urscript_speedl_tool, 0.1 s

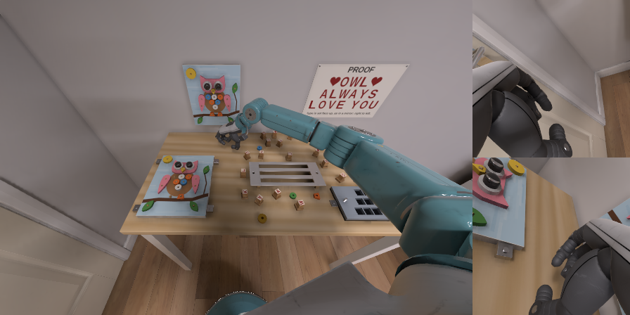R -34 455 506, 0 100 1, -86 -1 51, 18, tips 17 24 107, 17 69 108, 6 44 74. L -527 354 -10, 0 100 0, 50 0 -86, 12, tips 17 -28 107, 17 -66 108, 7 -44 74. Base. Head -20 46. Camera 520, 0 72 70, 100 0 0

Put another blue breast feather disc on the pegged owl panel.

speedl(in_tool([-0.218, -0.178, 0.003, 0.00, 0.00, 0.00]), a=5) # right
rq_move(209) # right
set_thumb([0.000, 0.000, 0.000]) # right
set_index([0.000, 0.000, 0.000]) # right
set_middle([0.000, 0.000, 0.000]) # right
speedl(in_tool([0.000, 0.000, 0.000, 0.00, 0.00, 0.00]), a=5) # left
rq_move(225) # left
set_thumb([0.000, 0.000, 0.000]) # left
set_index([0.000, 0.000, 0.000]) # left
set_middle([0.000, 0.000, 0.000]) # left
set_base([0.000, 0.000, 0.00])
set_head([0.00, 0.00])
